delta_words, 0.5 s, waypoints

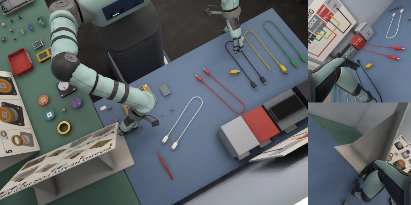R -198 990 170, -3 99 -13, -87 -8 -48, 6, tips 14 26 91, 15 53 92, 5 37 62. L 222 896 517, 0 100 0, -47 -1 88, 81, tips 13 10 103, 18 -89 104, 3 -90 105. Base. Camera 1000, -9 95 28, 100 10 0

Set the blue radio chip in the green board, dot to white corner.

R down 3 near 1 tipaway 0 close 6t500505500i501494500m500500499 L right 0 tipaway 0 B500500500
